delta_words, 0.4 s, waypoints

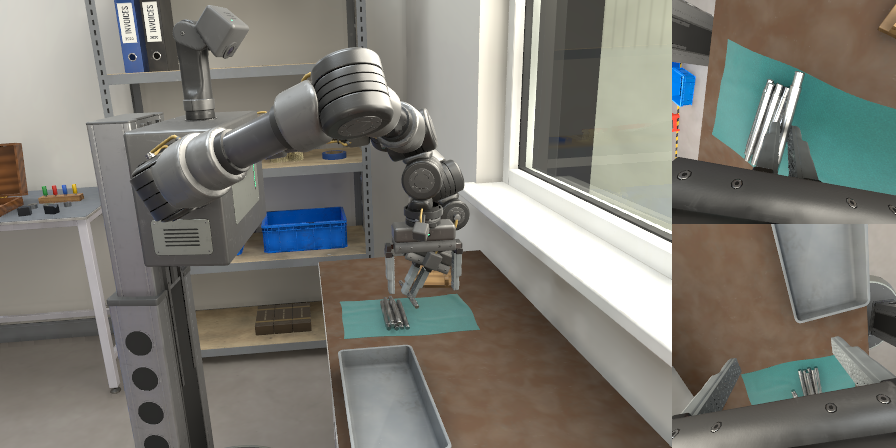R 144 416 960, 0 100 0, -100 0 -3, 110. L 147 530 1191, -45 89 -4, 88 45 15, 11. Base. Camera 581, -1 29 96, 100 5 0

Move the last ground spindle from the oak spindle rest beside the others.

R right 0 L left 9 down 5 near 29 tipnear 2 cw 6 tipleft 2 close 11 B500500500
